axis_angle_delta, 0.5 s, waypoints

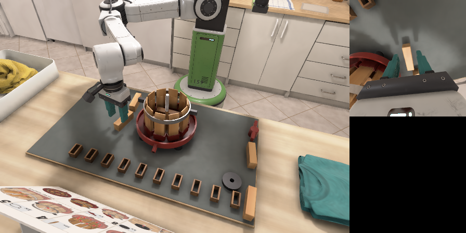R 787 -211 74, 0 0 -100, -26 -96 0, 46. Base. Camera 1292 97 614, -71 -15 -69, -24 97 5

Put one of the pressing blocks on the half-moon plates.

position: 0.1 0.1 -3.1; rotation: 0.00 0.06 -1.00 0.5; gripper: 3.4
